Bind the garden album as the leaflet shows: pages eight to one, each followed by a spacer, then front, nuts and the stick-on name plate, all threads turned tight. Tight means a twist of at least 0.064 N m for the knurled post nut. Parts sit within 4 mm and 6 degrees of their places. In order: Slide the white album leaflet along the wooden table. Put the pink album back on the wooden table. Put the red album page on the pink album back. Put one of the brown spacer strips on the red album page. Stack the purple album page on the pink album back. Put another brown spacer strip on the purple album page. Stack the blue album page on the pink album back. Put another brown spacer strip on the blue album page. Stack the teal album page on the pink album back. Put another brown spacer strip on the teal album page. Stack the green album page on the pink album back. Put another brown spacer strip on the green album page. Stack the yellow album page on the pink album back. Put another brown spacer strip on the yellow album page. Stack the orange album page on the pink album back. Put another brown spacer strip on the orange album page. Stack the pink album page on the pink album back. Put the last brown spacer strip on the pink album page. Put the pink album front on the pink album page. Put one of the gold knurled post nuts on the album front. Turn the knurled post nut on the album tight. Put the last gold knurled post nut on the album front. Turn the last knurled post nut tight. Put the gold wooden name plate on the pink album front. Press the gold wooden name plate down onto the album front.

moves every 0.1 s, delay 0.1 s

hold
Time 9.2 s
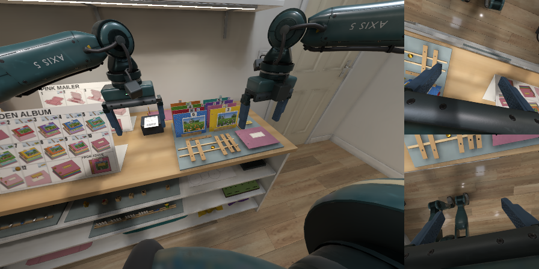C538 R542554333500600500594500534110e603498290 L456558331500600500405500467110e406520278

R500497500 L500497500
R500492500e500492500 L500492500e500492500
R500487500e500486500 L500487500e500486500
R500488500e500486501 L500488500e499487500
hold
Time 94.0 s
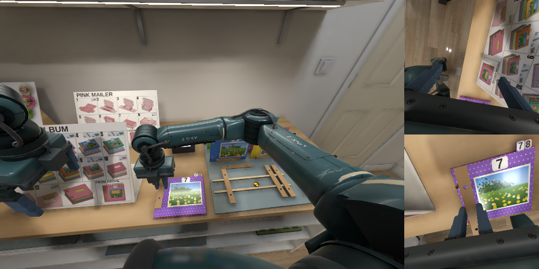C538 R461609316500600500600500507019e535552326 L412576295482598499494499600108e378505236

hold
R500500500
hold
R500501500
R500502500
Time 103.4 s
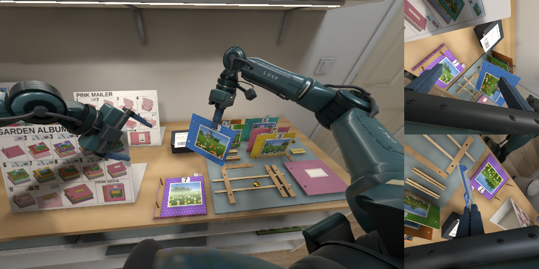C538 R507566347471593479444465425001e584537321 L457567333548575546555434551108e380519252

R463482483487531509500 L539490531518523488500
R464482483487530508500 L531492525514519491500
R469484485489526507500 L520494516509512494500
R476487489491520505500 L509497507505505497500
R485492493494513504500
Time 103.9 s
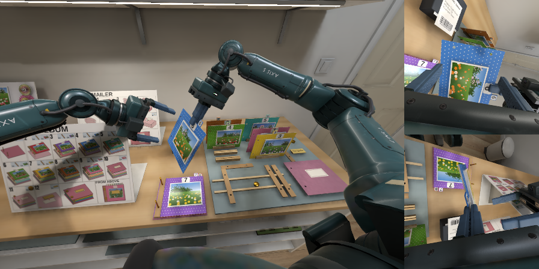C538 R490557339449583480423445467001e583537322 L471563344570557543554418519108e383532262

R493496497497506502500
hold
hold
hold
hold
L507509503498500499500
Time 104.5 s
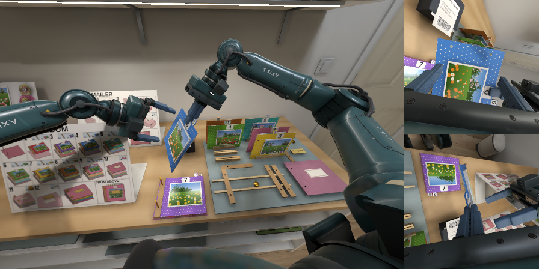C538 R488556338446582481423443473001e583537322 L470563344570556544554418519108e383532262

L514518506497501498500
L517519506
L513513505499500499500
L507507502
hold
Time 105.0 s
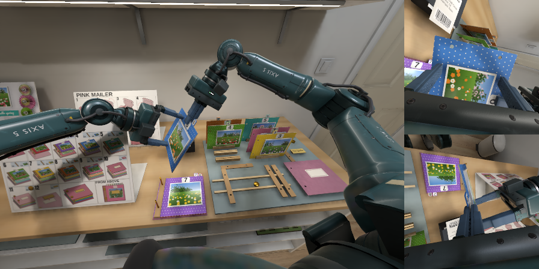C538 R488556338446582481422443473001e583537322 L477570346572556541552418521108e387536267

hold
hold
L501500500500500500460
L501500500500500500460
L500500500500500500460
L500501500500500500460
